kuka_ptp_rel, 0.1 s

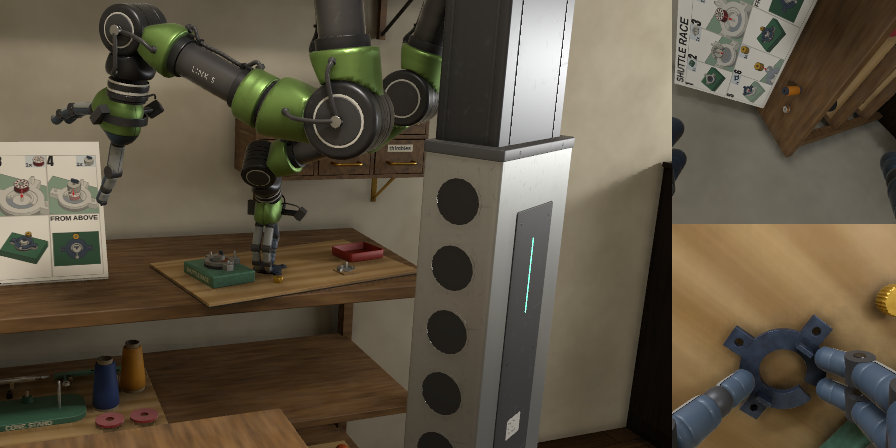R joints -14 8 62 -43 -66 -86, 495 -192 30, 0 0 -100, -44 90 0, 40, tips 0 -29 145, 12 29 147, -12 29 147. L joints 18 -17 130 3 -104 -17, 451 300 310, 77 0 -64, -64 0 -77, 126, tips 0 75 145, 12 -74 147, -12 -74 147. Torso joints 815. Base. Camera -605 1052 512, 58 -78 -23, -80 -60 5

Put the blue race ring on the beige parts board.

R: PTP_REL {A1 0.01, A2 -0.20, A3 0.54, A4 0.10, A5 -0.25, A6 -0.26}
R: GRIP(43.2)
R: SET_thumb({thumb_x 0.0, thumb_y -6.0, thumb_z 1.5})
R: SET_index({index_x 0.0, index_y 5.0, index_z 0.9})
R: SET_middle({middle_x 0.0, middle_y 4.5, middle_z 0.9})
